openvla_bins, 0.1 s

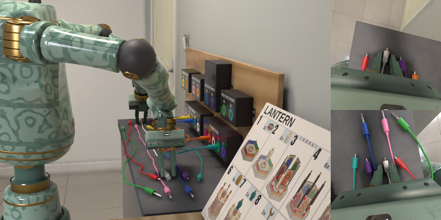R 8 180 1170, 8 97 -21, -98 5 -17, 19. L -107 41 1800, -7 80 60, 99 -3 17, 23. Base. Camera 442, 0 -98 -21

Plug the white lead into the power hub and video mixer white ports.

128 128 128 128 128 128 0 127 128 128 128 130 128 1 128 128 128
